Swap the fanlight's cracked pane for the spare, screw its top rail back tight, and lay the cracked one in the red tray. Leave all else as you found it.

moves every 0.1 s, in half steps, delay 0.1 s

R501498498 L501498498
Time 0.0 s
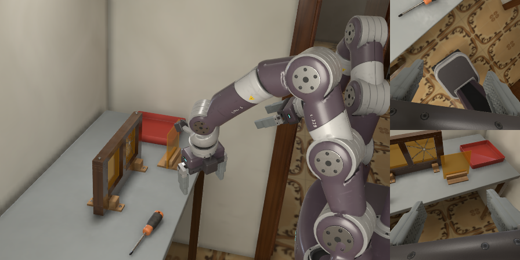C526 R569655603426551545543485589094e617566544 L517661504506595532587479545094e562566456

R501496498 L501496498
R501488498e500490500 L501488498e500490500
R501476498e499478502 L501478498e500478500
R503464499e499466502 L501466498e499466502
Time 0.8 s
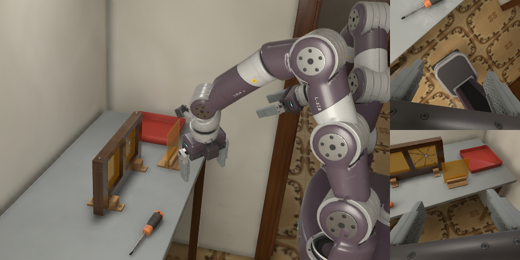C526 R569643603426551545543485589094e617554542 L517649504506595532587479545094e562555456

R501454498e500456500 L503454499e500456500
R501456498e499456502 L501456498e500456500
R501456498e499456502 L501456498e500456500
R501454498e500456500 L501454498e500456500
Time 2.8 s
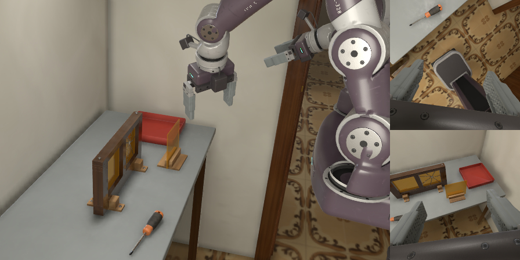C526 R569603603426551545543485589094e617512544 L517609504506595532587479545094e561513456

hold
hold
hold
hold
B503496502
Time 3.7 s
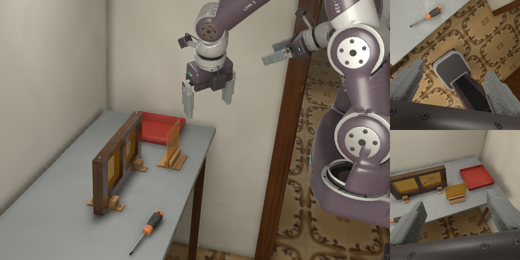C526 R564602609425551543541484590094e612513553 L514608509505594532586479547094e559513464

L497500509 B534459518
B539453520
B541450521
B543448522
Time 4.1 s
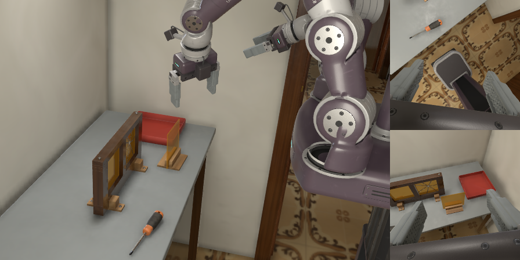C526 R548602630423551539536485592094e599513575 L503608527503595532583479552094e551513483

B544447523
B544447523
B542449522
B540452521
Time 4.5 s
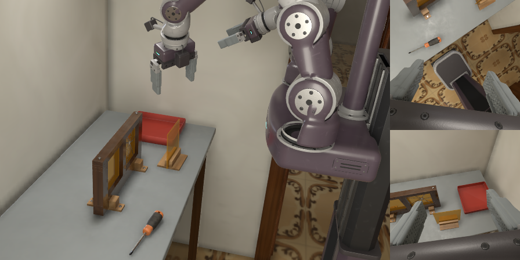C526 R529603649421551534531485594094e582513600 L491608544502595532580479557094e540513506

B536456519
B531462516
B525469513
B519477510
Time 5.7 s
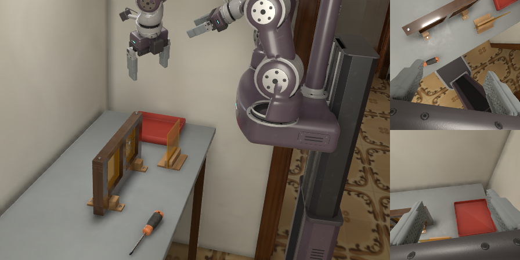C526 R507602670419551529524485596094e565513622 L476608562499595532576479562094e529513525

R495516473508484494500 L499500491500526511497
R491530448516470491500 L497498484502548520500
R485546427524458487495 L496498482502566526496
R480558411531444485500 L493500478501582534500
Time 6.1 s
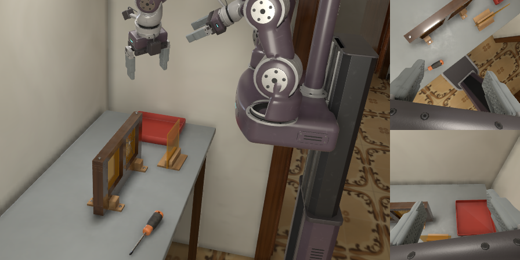C526 R505607663418553520508476597094e563515625 L475609561498594533590487541087e529513524

R478566399533434484497 L492502476501594540497
R478568395535428485500 L492502476500600542500
R478570393536424487500 L492500476498600542497
R480570393537420492500 L492500474497598544500
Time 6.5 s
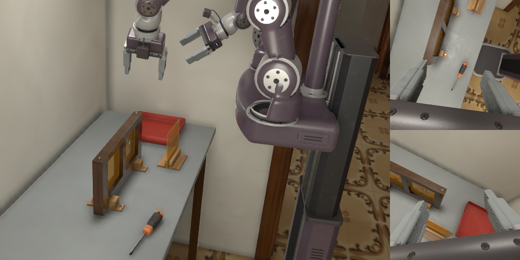C526 R500621643420560496461455580087e555521630 L473609556495593536596515475081e529513522

R484568395536416494495 L492502474497598544496
R485564397535416497500 L492502474495598545500
R486564402535414502500 L492500476494598547497
R486564402535414504500 L490500475494598547500
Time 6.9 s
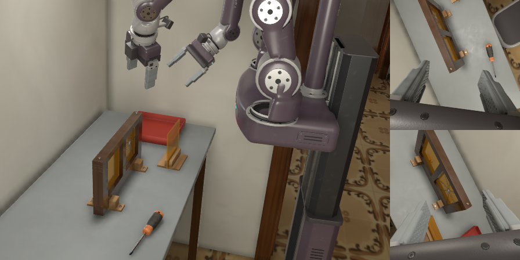C526 R496636621434568468425441530082e543530631 L471609551492592539547538420074e529513520

R487562404532414505496 L492502474492596546497
R489562405531412509500 L492500474492596548500
R489562409530412512500 L492500474491596550496
R487564409531410515500e428548451 L492500476489596549500e500500494
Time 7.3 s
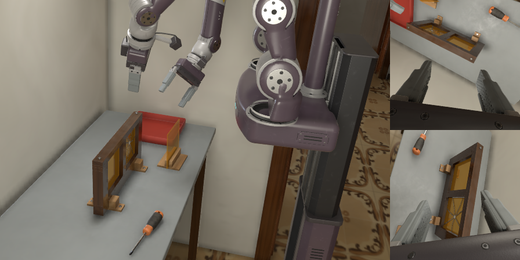C526 R492651599460576449433438460078e529540624 L469610546488590542462535414067e529514517

R487564409528410516496 L493502476489594549497e495500490
R486564408527408520500 L492502476488596551500
R484566407526408524497 L492500476488594551497
R484566407523410525500 L495500477487584549500
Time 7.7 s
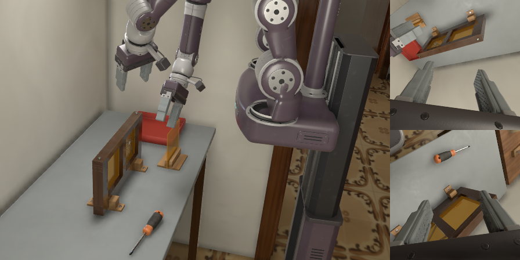C526 R489664583482582446475443421071e515551611 L467610541485589544413509452061e528514515

R483566409521410524500 L497500480489574543500
R483568409520410526500 L498500487491554531500
R480568411518414527496 L498498493493534519500
R478572416515416529500 L501498498497516509500
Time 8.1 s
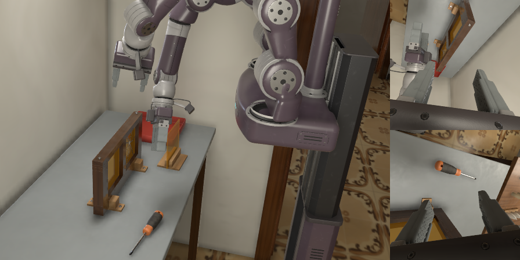C526 R485680561502589455547460421067e508564593 L465611537483587546402481500061e528515514

R480578425513420528500
R484578437512428527500
R487572453508442524497 L504498501500500500500
R490554469507458517500
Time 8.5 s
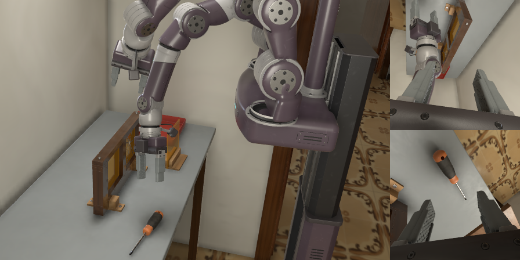C526 R481697547507594466586477454064e505580580 L465611537483587546402480502061e528515513

R493536483504474512500
R496516494
hold
hold
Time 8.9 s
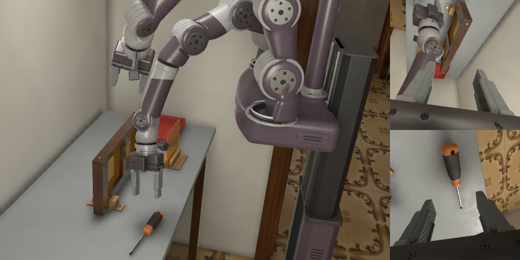C526 R480702545506595469592482464064e505585577 L465611537483587546402480502061e528515513

hold
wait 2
L503496503
R504496501 L505496504
hold
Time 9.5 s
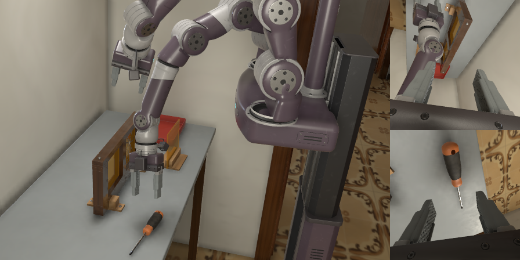C526 R480702545506595468592483464064e505585577 L465610537483587546402480502061e528514514

hold
hold
R503510499500498500497
R504522495500498500490
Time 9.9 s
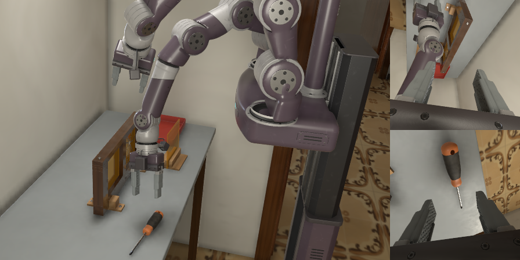C526 R480702545506595468592483464062e505586577 L466610537483587546402480502061e528514514

R508542488
R508556484499502502494
R509566480
R509566480
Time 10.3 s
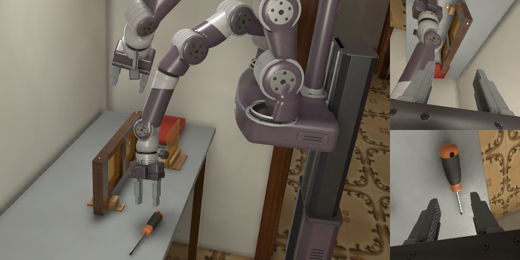C526 R482712542506595469592482464048e506597575 L466610537483587546402480502061e528514514

R508556484
R505544487
R504534489
R503528492499500502497
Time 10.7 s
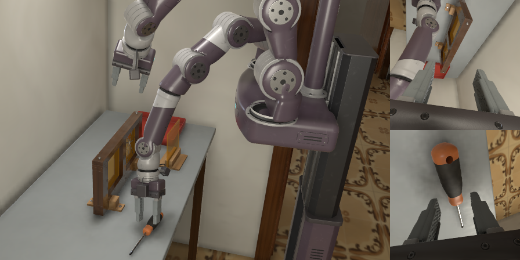C526 R483723538506595469592483464048e508608573 L466610537483587546402480502061e528514514

R502520494500500500497
R503512497
hold
hold
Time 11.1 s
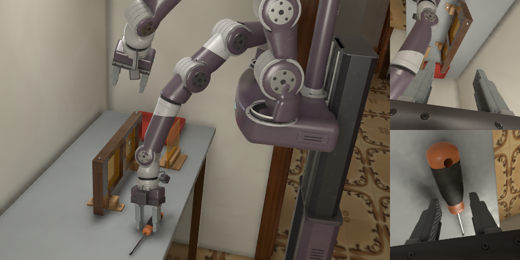C526 R483727537506595469592482464045e509612573 L466610537483587546402480502061e528514514

hold
hold
R502498501499500502460
R502498501499500502460
R501498503500500500460
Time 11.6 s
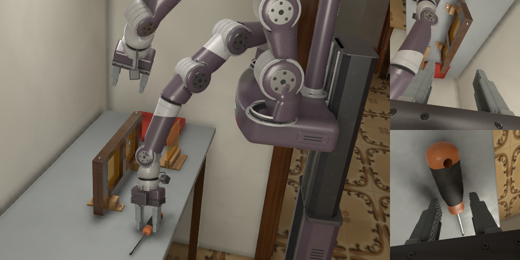C526 R483727537505595469592483464028e509612573 L466610537483587546402480502061e528514514

R501498503500500500490
R502498501500500500490
R502498501500500500490
hold
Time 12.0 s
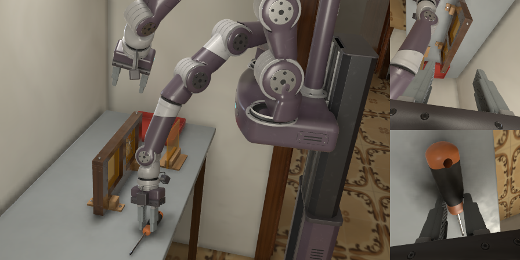C526 R483727537506595469592483464028e509612573 L466610537483587546402480502061e528514514

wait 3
R501488503
R501476503
R501458504499504497500
R503440510498512495500
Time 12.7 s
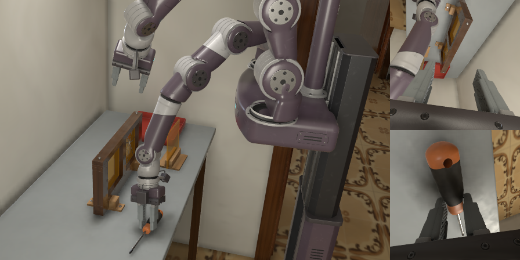C526 R483723537506595468591482463028e508607573 L465610537483587546402480502061e528514514

R502424518497530490500e482420509 Le498502499
R502418530496548482500
R500414542492568474500 L506498508500502500500
R499416551490582467500 L510500518500506500500
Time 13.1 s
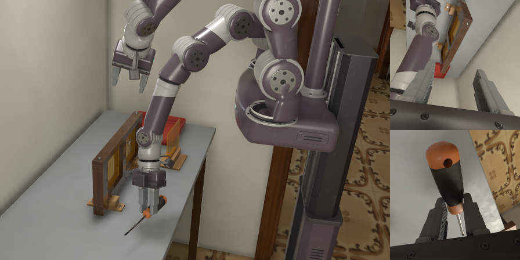C526 R483709542505593465577474442028e505590577 L466610537483587546402480502061e528515514

R499416557489590464500 L518504538500512500500
R499418557488592462500 L526508558498518499500
R497416556486594461500 L537510583497526501500
R497418556483592462500 L543512596499530502500
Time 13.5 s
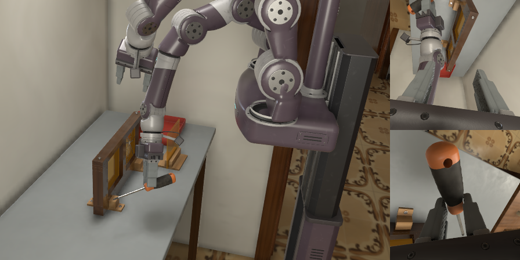C526 R482692553502589454518455413028e504573589 L469612546488588547403480512061e528515518

R497418556482592462500 L542512593502530501500
R497418556480592461500 L537510581503528499500
R495418556478592460500 L528508559502520501500
R493418555475590462500 L519504536502512501500
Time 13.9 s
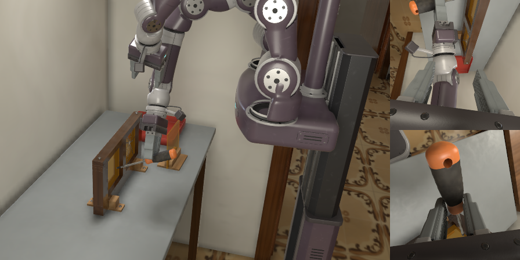C526 R481675565491583445450449431028e507559601 L477615565498588548407480532061e527516524

R492418554473588463500 L509500516502506501500
R492418554472586465500
R492418552470584466500
R494418547469578468500
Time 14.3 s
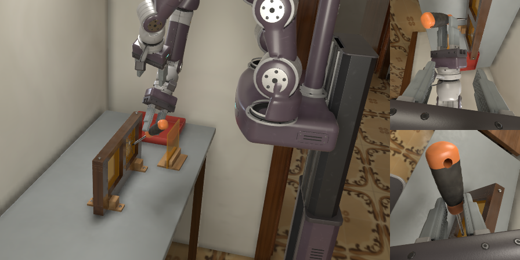C526 R479658576475576440410459486028e513546612 L478615568499587549409479536061e527517525

R494424534473564474500
R495434520479546482500e527450514 Le500502500
R497448508487528489500 L503498499
R499466497493514495500
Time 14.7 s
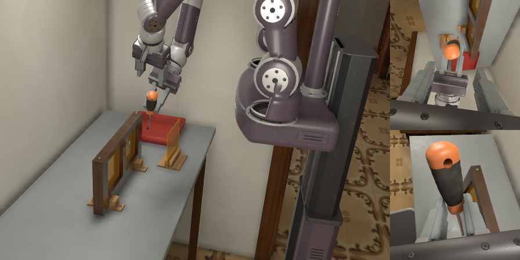C526 R478643583462571440408477531028e520535615 L478615568499587549409479536061e527517525

R500482494
hold
hold
R504498501498500499500
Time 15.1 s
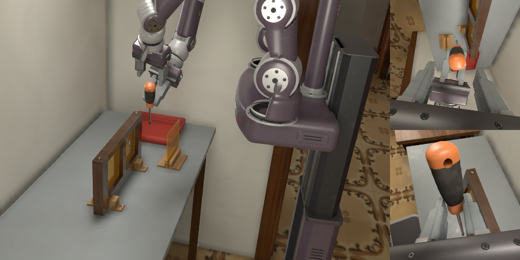C526 R478640582461570441409478535028e521534615 L478615568499587549409479535061e527517525

hold
R503498499500500500500
hold
hold
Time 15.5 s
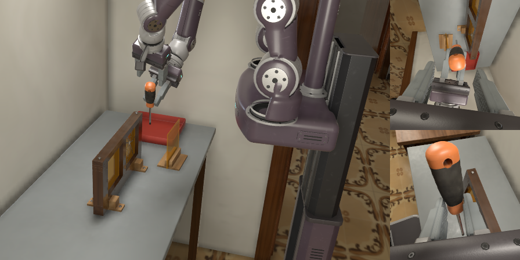C526 R478640582461570440409479535028e521534615 L478615568499587549409479535061e527517525

hold
hold
R503500499 L501498498
hold
R503498499
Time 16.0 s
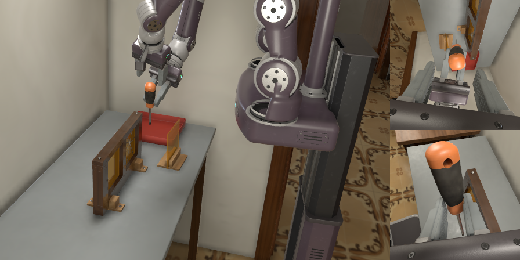C526 R478640582461570440409479535028e521534615 L478615568499587549409479535061e527517525

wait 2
B503497496
B510490484
L501500503 B521479468
B531468453
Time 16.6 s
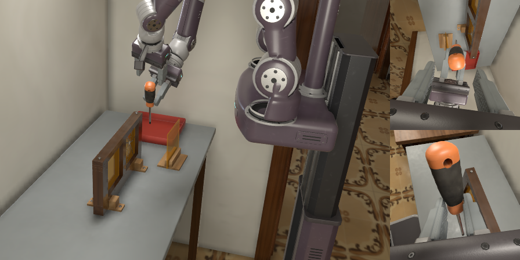C526 R477640586459570442410478537028e520534622 L477615572500587550410479538061e521517532

B537460443
B539458439
B538459441
B532465449
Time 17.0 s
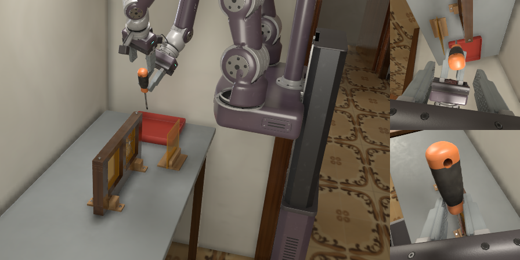C526 R469641624450570449417479552028e518534651 L466616610509587548417480553061e504517561

B524474461
B513486478
hold
hold
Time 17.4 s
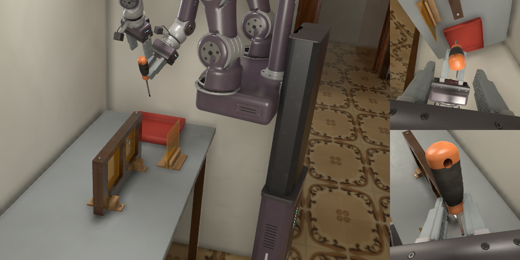C526 R469640644445570454423479560028e520533662 L465615631513587547423479560061e500516574

hold
hold
hold
hold
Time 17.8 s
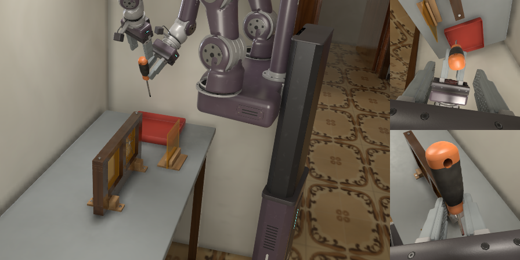C526 R469640642445570454422478559028e519534662 L465615629513587547423479560061e499517575

hold
hold
hold
hold
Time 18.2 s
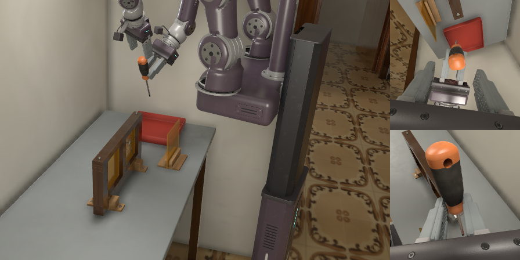C526 R469640643445570454422479559028e519534662 L465615630513587547423479560061e499517575

L501508504500500500497
L502520511500500500492
L502536520497500501500
L505546523
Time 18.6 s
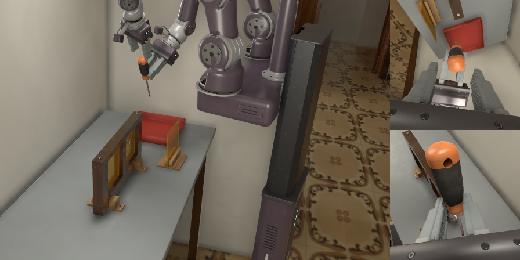C526 R469640643445570454422479559028e519534662 L465618631513587547423479560053e497519577

L507546524
L507544522
L508540520
L509538518
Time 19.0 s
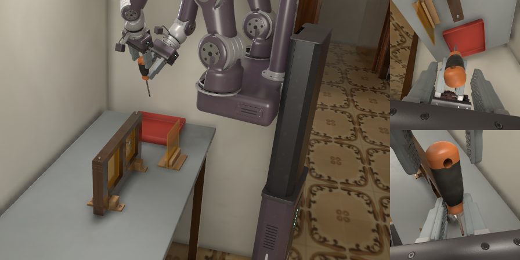C526 R469640643445570454422479559028e519534662 L466628636513588546423480560053e493524583

L506528513
L506518508
L503506503
hold
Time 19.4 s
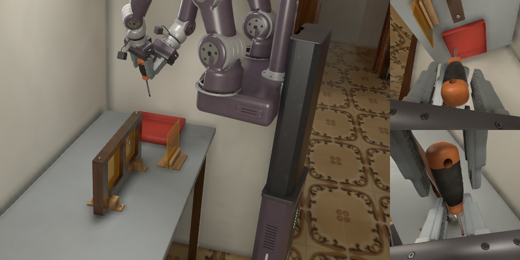C526 R469640643445570454422479559028e519534662 L467634639513588546423480560053e491527586

hold
L501498498500500500460
L503498499500500500460
L503498499500500500466
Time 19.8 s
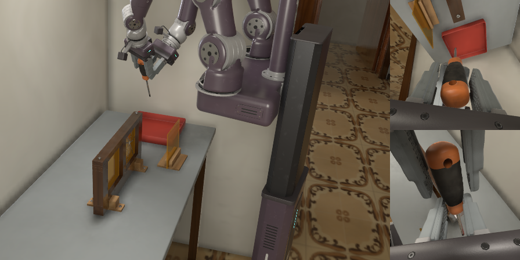C526 R469640643446570454422479559028e519534662 L467634639513588546423480560034e491527586

hold
R501498498500500500527
hold
hold
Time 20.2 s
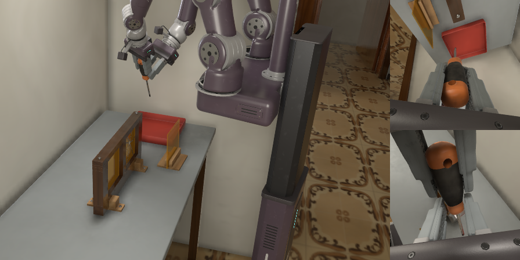C526 R469640643446570454422479559055e519534662 L467634639513588546423480560034e491527586

hold
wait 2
R509490505
R517480512
R530464523
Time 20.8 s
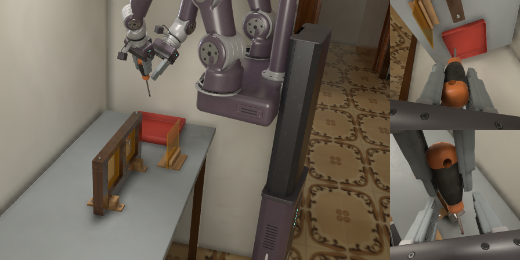C526 R470638644446570454422479559055e521532663 L467634639513588546423480560034e491527586

R541454534 L503498499
R549456547503496497500 L502496501497508503500
R552472558506492494500 L501492503494520504500
R548500570509486486500 L497488508488536509500
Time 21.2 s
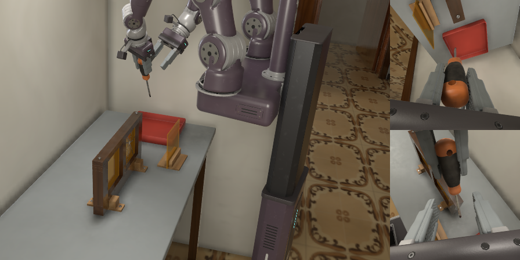C526 R480630654448572454421479557055e531525666 L467633640515589543427480566034e491527587

R542528578510482482500 L493484513480552514500
R540552586514476479500 L491482514471562522500
R541564589516474478500 L489482513467566527500
R540568590516474478500 L490488511469560529500
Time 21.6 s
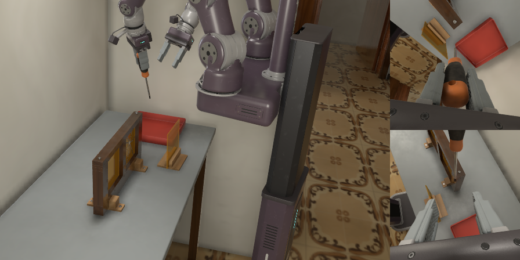C526 R488639671466582454410486542055e529529678 L465630642515597519464488592034e492528594

R540566586514474477500 L491496507472550531500
R536560578514476479500 L494510504481536523500
R530550566513480481500 L495520502488522515500
R522536546509484486500 L497522497
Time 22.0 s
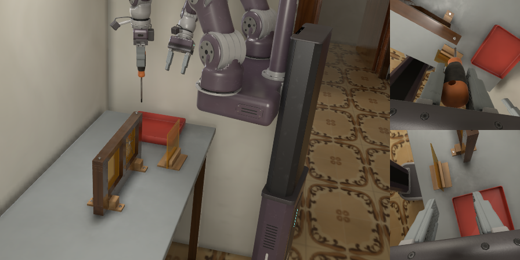C526 R495652688485589456403496525055e525539689 L463632644501600501492499600034e495531600

R513522528507490492500 L499518496499502504500
R506510513504496495500 L501510496
hold
R503498499
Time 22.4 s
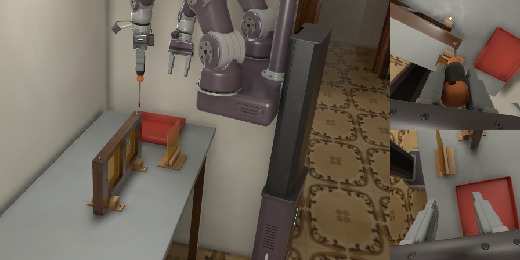C526 R497655692491590458402500521055e524542691 L463635644500600500493500600034e494532602

hold
L501498496500502500500
L499502496500514500500
L497506497500530500500
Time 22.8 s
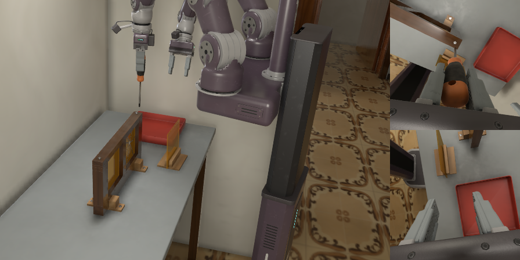C526 R497655692491590458402500521055e524542691 L463635644500600500497500600034e494532602

L495510496500550500500
L493514495500564500500
L493516495500564500500
L496516494500556500500
